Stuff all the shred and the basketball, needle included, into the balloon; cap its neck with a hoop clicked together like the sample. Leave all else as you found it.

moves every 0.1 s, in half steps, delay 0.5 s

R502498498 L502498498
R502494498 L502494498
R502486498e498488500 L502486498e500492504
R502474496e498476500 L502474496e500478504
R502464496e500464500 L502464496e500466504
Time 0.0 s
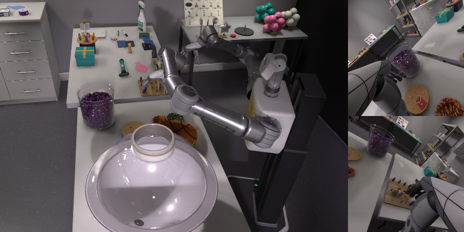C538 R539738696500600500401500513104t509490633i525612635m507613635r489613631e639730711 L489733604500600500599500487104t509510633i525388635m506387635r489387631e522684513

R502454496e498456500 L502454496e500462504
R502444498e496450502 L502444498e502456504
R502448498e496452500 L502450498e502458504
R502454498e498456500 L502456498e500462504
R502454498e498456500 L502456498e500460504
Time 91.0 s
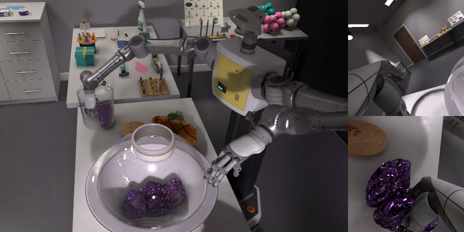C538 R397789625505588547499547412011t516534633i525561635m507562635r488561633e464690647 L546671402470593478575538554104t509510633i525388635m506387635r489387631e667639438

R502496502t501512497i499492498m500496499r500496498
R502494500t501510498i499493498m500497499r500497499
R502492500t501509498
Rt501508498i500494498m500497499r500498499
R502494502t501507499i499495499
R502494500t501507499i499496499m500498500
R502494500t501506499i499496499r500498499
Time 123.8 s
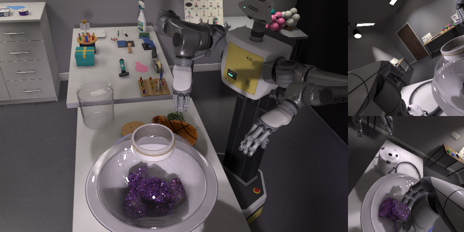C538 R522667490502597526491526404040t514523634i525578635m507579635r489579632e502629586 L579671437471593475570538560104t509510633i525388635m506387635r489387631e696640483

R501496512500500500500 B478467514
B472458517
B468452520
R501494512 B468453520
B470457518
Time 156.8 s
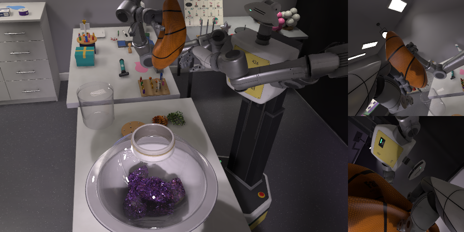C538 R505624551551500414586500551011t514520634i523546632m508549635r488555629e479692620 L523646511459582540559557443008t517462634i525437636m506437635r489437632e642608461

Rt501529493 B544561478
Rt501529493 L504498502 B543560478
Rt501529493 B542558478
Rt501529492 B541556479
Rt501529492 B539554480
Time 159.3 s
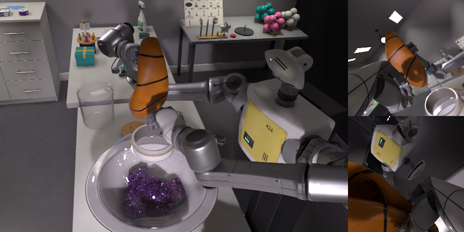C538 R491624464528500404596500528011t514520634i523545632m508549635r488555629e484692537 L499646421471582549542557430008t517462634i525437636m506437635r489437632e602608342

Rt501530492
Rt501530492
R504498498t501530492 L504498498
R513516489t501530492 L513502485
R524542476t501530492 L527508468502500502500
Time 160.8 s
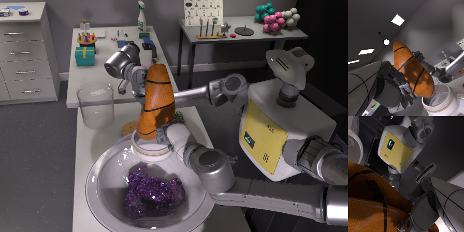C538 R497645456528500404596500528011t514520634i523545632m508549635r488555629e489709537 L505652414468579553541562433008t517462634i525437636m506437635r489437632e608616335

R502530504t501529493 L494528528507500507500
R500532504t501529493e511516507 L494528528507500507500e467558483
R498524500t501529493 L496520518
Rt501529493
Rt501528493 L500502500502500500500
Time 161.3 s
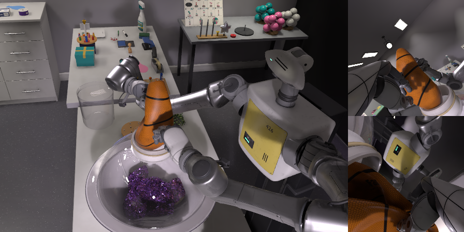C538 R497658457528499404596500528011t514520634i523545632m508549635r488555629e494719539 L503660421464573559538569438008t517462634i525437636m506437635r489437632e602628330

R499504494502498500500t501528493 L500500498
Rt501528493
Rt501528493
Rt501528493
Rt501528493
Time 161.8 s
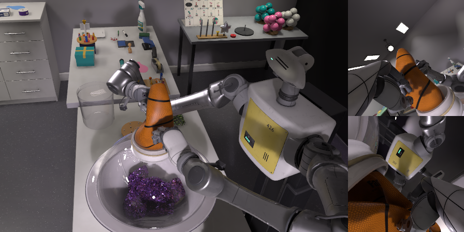C538 R497662458528499404596501528010t514521634i523546633m508549635r488555629e496721540 L502664426463570561536572441008t517462634i525437636m506437635r489437632e597636327

Rt501528493 L500498498
Rt501528493 L498500496
Rt501528493
Rt501528493
Rt501528493
Rt501528493
Rt501528493 L499502506
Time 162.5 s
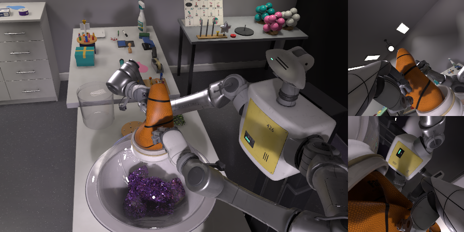C538 R497662458529499404596501529010t514521634i523546633m508549635r488555629e496721540 L501664425463569561536572441008t517462634i525437636m506437635r489437632e597636327

R498504496t501528493 L492508527502500502500
R498504498t501528493 L486514547506500505500
R496504500t501528493 L483520555506500505500
Rt501528493 L485520555506500505500
R500500498t501528493 L487518557506500505500i500499500
R504498498t501529493 L490518551m501497501
R506500497t501529493 L493522540498500498500i501498500
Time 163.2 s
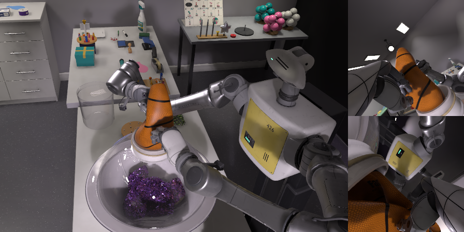C538 R497662458529499404596501529010t514521634i523546633m508549635r488555629e496721540 L500665429462569562536573441008t517462634i525437636m506437635r489437632e592644327

R506504495t501529493 L498526528490500495500i501496500m501495502
R505504494t501530493 L498528524486500495500i501495501
R505506494t501530492 L498530522487500493500m501495502
R505510492t501530492 L496532522485502491500i501495502m501496502r500500499
R503516492t501530492 L496538520483502490500i501495502
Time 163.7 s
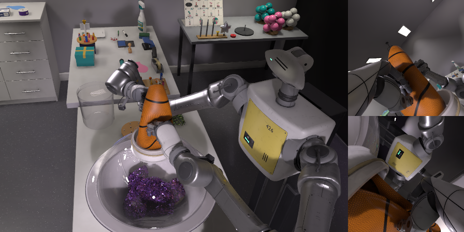C538 R495663460528500404596500528012t514520634i523546633m508550635r488555629e497722542 L496669441460565565534576445005t517462634i524440635m506440634r489437632e579670328

R503520494t501530492 L496538520481500490500
R503522494t501530492 L496540520481500488500r499500500
R501524494t501530493 L494542522477500486500i501496501
R501524494t501530493 L492544519473500484500
R501526494t501530493e506510499 L492546519473500482500r500499501
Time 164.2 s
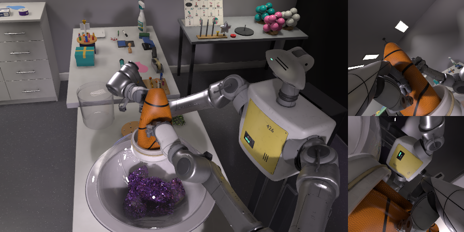C538 R496667461528500404596500528013t513519634i523546633m508550635r488555629e499724543 L495674443463571560537570439008t517462634i525438635m507437635r489437631e577665330

R501524494t501530492 L494544520471500481500
R500520498t501530492 L496542522469500481500r500498501
R502516498t501530493 L496540524469502481500i501495501m500498500
R502518498t501530492 L496542524469502481500t499506502
R502512498t501530493 L498540522473500484500t498509503r499497501
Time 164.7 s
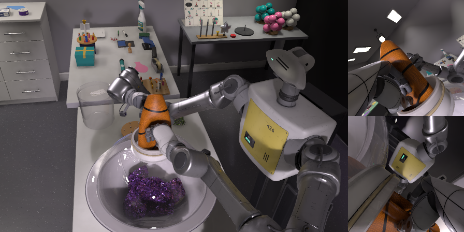C538 R495674462528500404596500528013t514520634i524547633m508550635r488555629e503729545 L495681445470582549543558431008t517462634i525438635m507437636r489438630e573654333

R503504494t501530493 L498538520481500488500t498511503
Rt501530493 Lt498513503
Rt501530493 L501536516t497514503m500497501r500496501
Rt501530493 Lt497514503
Rt501530493 Lt497515503
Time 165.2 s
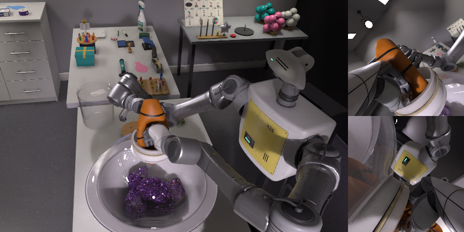C538 R495681463527500404596499527013t513519633i524547633m508549635r488554628e506732547 L494686446480592532549538421000t518454632i525438635m507438635r489438631e569637342

R503496492t501530493 Lt497516503
R499496494t500522496i498495497m499502499r500509503 L503526508502502500500t497517503
R495494494t499503500i503520504m501524503r500527505 L506514501512502505500t497518503r500496501e505530484
R493492493t498489501i502543503m501540503r500539503 L509502493517502510500t496520504r500496501
R495492494t498486500i501541499m499535500r500533500 L511492487517502512500t496521504i501494501m500495502r500496501
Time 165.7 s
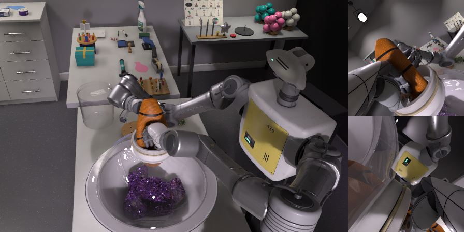C538 R494682464527500404596499527013t513519633i524548633m508549634r488554628e506733547 L494686446482594529550534420002t518456633i525438635m506438635r488438631e568635343

R499492492t498486500i500529497m497526498r500517498 L512480483519500514500t496523504
R499490494t498487499i498521495m497514497r500507499 L514470477521500516500t496524504m501493502
R501490494t498490499i499508498m499506499 L516468477523502516500t496524504m501492502
R504490496t499493499i499500500m500501500 L514472481521502514500t496523503i501494502r500501500
R504492500i500494502 L513476487519502514500m501491502r500503499
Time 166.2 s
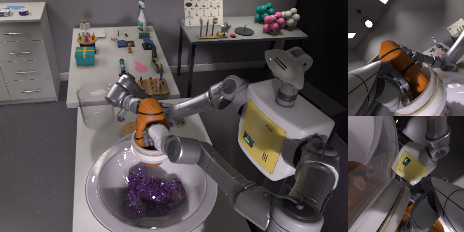C538 R491682465528500404596499528055t512513634i526585637m508585637r488590633e505732546 L494686446477589539547545424000t518455633i525438635m506440635r488436631e572642337

R502492502t500498500i500494502r500499500 L511480489519502512500t498514501m501493502
R502494502t500508501i500493501m500499500r500496500 L509480487519502512500t501497500
R502492502502500500500t501515501i500492500m500497500r500494500 L507480485519500512500t503484498m499503499
R504478500t501521500i500490500m500495500 L507478487513500509500t503483498i500502499m499505498
R504462500t501516500r500495500 L507476493508500505500t502488498i499505499m499505499
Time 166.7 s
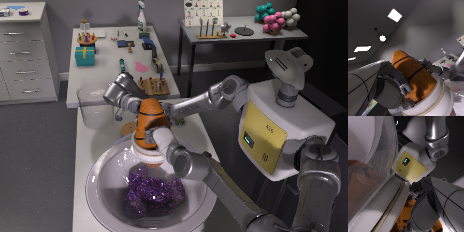C538 R491680464528500404596500528081t511501633i524599634m506597635r489597631e503730546 L496678440466577554541564435025t514476637i525436636m507435636r488435632e579657329

R504450500t500510500i500495500m500495500r500493500 L506470497504500502500
R506446501t500505500i500496500m500495500r500491500e478470494 L508472499504500502500
R508444501t500503500m500495500r500491500e476466494 L508470497t500499500
R508442499t500502500m500496500r500493500e479470492 L508474495502500502500
R506456497r500495500e485478491 L506482495
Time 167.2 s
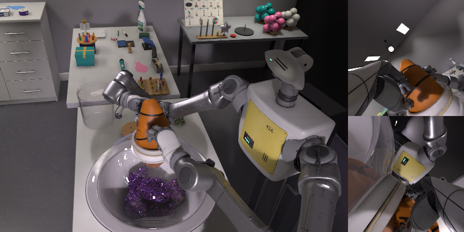C538 R490676464528501404596500528059t513514634i524587635m506593635r489592631e501728545 L497672437461566564535575443013t516464635i525435636m506436635r488436631e584665326

Rt500502500e493492493 L506492497502500500500
R506492497i500499500r500498500
Rt500502500
hold
hold
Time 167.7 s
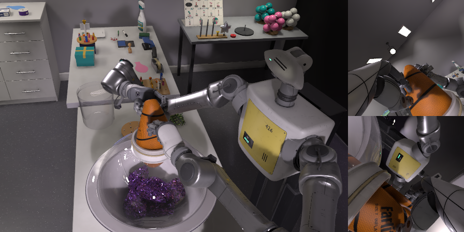C538 R490664465528501404596499528055t513514634i525584636m506587635r489582632e497720545 L497665436460565565534576445009t516462635i525437636m506437636r488436631e586660326

L508500501
hold
L508498501
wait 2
R509496493 L506502503
R509496491t501512499i499495499m500497500 L503506506
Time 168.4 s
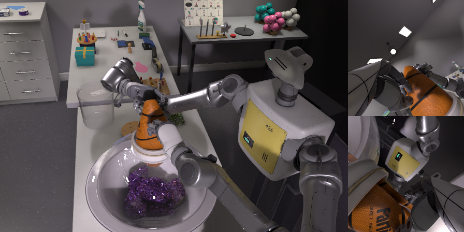C538 R490664465528501404596499528056t512512634i525584636m506586635r489580632e497720545 L498665436460564565534577445009t516462635i525437636m506437636r488436631e586661326

R509496489t502526496i499487498m500493499 L503506508
R509496487t504540490i498480496m500489498 L503506506
R511496487t504542487i498478495m500488497r500498500 L503506506
R511496491t504538486i498478494m500488497r500494500 L503506508
R508496495t503532487i498480494m500488497r500492500 L501506514
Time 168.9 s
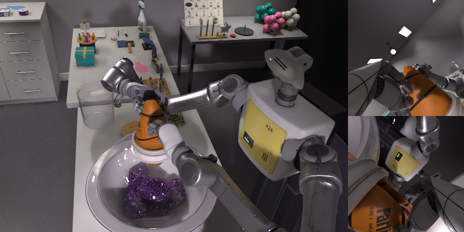C538 R490664465528501404596499528055t512513634i525583635m506586635r489580632e496720545 L498666437460564565534576445009t516462635i525437636m506437636r488436631e585663326

R506498497t502529488i498481494m500489498r500492500 L500508518
R506498499t502529488i498481494m500490498r500493499 L498510520
Rt503529488i498481494m500490498r500493499 L498512522i501500500
R506498499t503530487i498480494m500490498r499493499 L498516526
R504502498t503531486i498480493r500493498 L496520526498500498500i501499500
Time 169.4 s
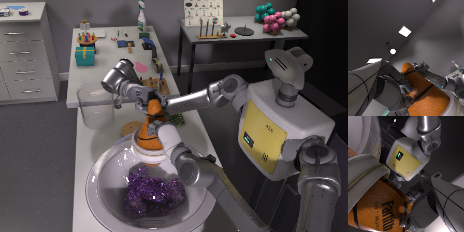C538 R491664462528501404596500528019t516536631i524570634m506573633r489576632e496720543 L497668439460564565534577445009t516462635i525437636m506437636r488436631e582668327

R504516496t503532486i498480493m499490497r500492498 L496532526489500493500i501498500
R505530494t504533485i497480492m499490496 L496546524479500488500m500501499
R505538494t504533485i497480492 L496554524473500484500
R505540494t504534485i497480492m500490497 L496556524471500481500i501496502
R504538496t504534485r500493498e516524501 L496556526468502479500i502494503m500498501
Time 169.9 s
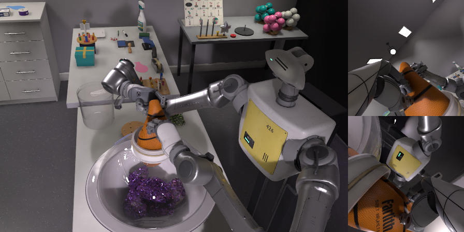C538 R491664462528501404596500528014t517537632i525566634m507568634r489571632e496721543 L496669443460564566534577446008t516462635i524439635m506437636r488436631e578675329

R506536499t504534485e514522503 L496554526466502479500i502492504
R506534501t504535484i497479492m499489496e514520501 L496550526464500479500i502489504m501494503
R506528501t504535484r500493498e514518497 L496548526466500479500i503486505
R506514499t504536483i497479491e508510495 L500536524475500484500i503484505m501491504
R508500495t504536484m499489496r500493498e501504492 Li503482505m501490504
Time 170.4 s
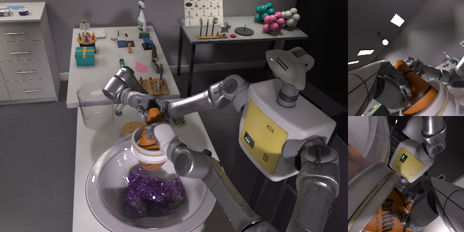C538 R491674461528501404596500528013t516537632i525565635m507567635r489571632e500727544 L495679444468579552542561432003t516462635i524444633m506442633r488436631e574659332

Rt504536484e497500490 L505520514t499504501i503481505m500489504
Rt504536484 Lt499505501i504479505m500489504
Rt504536483i497478491m500489495 Lt499507501i504479505m500488504
Rt504536483 Lt499508501i504478504
Rt504536483 Lt498509502i504477505m500488504
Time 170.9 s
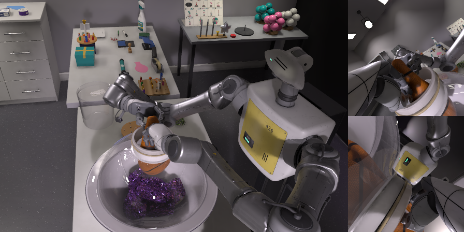C538 R491681462528501404596500528012t516537632i525564635m506566635r489569632e504730545 L494685446478591535548542423000t517458634i524445633m507442634r488436631e570643338

R509496491t503529488i496485494m499494497r499498499 L507512511498502498500t498510502i505476504m500488504
R509494493t498501500i498507501m499513502r499514501 L508502505502502498500t498511503i505476505
R508492495t494471502i501530501m499530501r499527501 L510492499506500501500t498513503i505475505m500488504
R509492493t494463501i501531501m500534500r500531500 L510482495506500503500t497514503i505475504
R511492489t494464498i499535497m500529498r500523499 L513474491508502505500t497515503i505476504
R509494489t496472496i497526496m500515499r500512498 L513468485510502505500t497515503i504478503
